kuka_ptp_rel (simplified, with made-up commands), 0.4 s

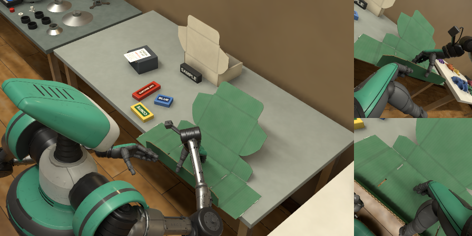R joints 64 22 -61 94 48 -87 48, 507 5 817, -34 5 -94, 92 23 -32, 96, tips 15 -9 123, 21 105 124, 4 105 125, -13 107 121, -28 103 103. L joints -26 34 -1 131 85 -27 23, 374 92 840, 10 -97 -24, -99 -11 7, 96, tips 15 12 123, 21 -104 125, 4 -107 125, -12 -107 121, -28 -104 102. Torso joints 205. Base. Camera -232 -795 2066, 48 56 -68, 76 -65 1

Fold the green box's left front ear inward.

R: PTP_REL {A1 0.02, A2 -0.05, A3 -0.01, A4 -0.07, A5 -0.01, A6 0.00, A7 -0.01}
R: GRIP(95.4)
R: SET_middle({middle_x -1.0, middle_y 1.0, middle_z -1.0})
L: PTP_REL {A1 -0.74, A2 -7.98, A3 7.59, A4 -7.29, A5 20.24, A6 -10.44, A7 -35.54}
